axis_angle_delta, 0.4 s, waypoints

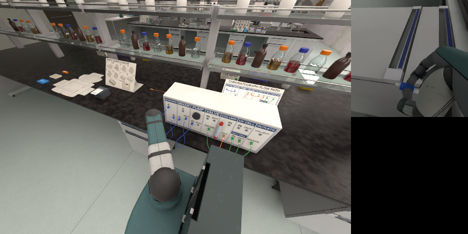R 286 -317 622, -5 -73 -68, 97 -18 13, 1, tips 18 35 106, 18 56 108, 6 45 63. Base. Head -66 46. Camera -27 99 1559, 29 -64 -72, -91 -41 0

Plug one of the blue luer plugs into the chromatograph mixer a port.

position: 3.5 1.5 9.3; rotation: 0.73 -0.56 -0.39 23.9; gripper: 0.0; thumb: 0.2 1.7 -1.0; index: 0.4 -1.7 -1.1; middle: 0.0 0.0 0.0
head: 0.2 0.0
